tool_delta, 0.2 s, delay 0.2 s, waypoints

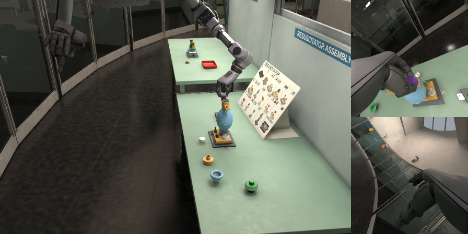R -396 306 1039, -1 65 -76, 40 -69 -60, 96, tips 15 -12 123, 26 105 124, 5 106 125, -16 106 122, -40 102 103. L 246 667 1570, 1 100 -1, 94 0 35, 20, tips 15 -28 124, 22 -63 125, 5 -64 125, -12 -42 56, -28 -39 51. Base. Camera 916, -1 45 89, 100 2 0

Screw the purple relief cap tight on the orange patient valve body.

R500500500501500500500t500500500 L500501500500500599486t501481494i499511496m500507497r500501500l500500500 B500500500
